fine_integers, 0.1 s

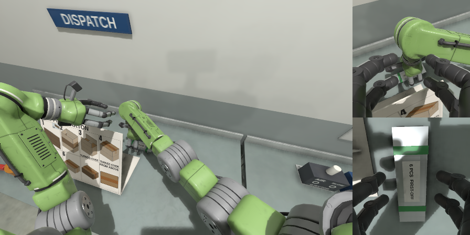R 569 171 39, 1 4 -100, 93 -36 0, 67, tips 18 -42 147, 18 41 147, -18 42 147, -18 -42 147. L 503 231 334, 53 -52 -67, -70 -71 -1, 36, tips 18 26 146, 18 -26 147, -18 -26 147, -18 27 147. Base. Camera 115 -3 698, 70 -5 -72, -7 -100 0
56878,17138,3908,-25634,-17673,-535,6716,1827,-4176,14666,1842,4140,14677,-1842,4183,14669,-1842,-4191,14674,50310,23115,33353,24214,-9993,10833,3612,1834,2611,14645,1842,-2601,14663,-1842,-2650,14697,-1842,2651,14672,0,0,0

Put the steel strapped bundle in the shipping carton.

57044,17460,2997,-25748,-17676,-428,6755,1827,-4109,14661,1842,4174,14678,-1842,4146,14662,-1842,-4150,14670,50299,23057,33367,24209,-10006,10827,3605,1881,2650,14667,1842,-2595,14667,-1842,-2726,14693,-1842,2621,14695,12,-9,-2
